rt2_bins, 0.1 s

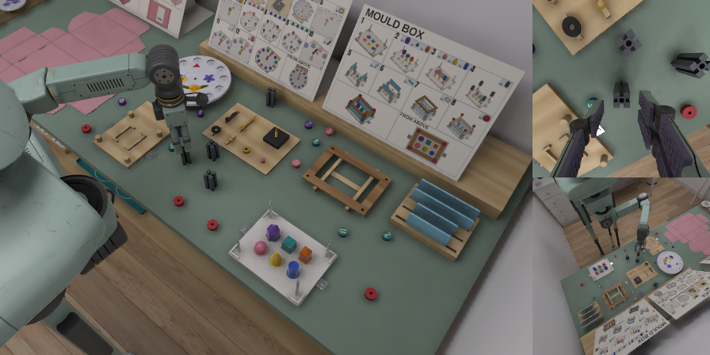R 581 130 94, 0 0 -100, -59 -81 0, 44. Base. Camera 113 -516 987, 46 36 -81, 61 -79 0

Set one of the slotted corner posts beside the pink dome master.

0 128 128 121 128 128 130 162 128 128 128
